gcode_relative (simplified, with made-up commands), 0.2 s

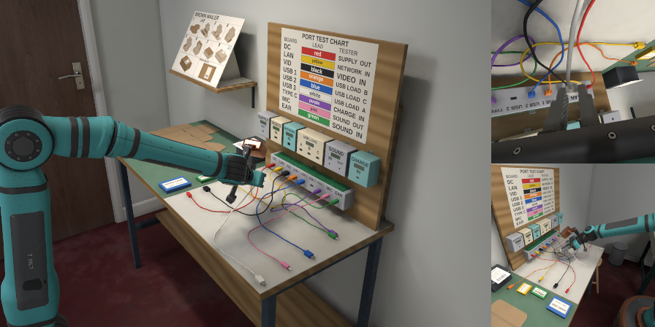R 802 -35 112, 74 34 -58, -41 91 1, 16. Base. Camera -30 -951 781, 58 68 -44, 76 -65 -1

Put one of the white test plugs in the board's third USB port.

G91 G1 X27.9 Y-31.0 Z2.7 A0.1 B0.0 C-8.2 S0.0
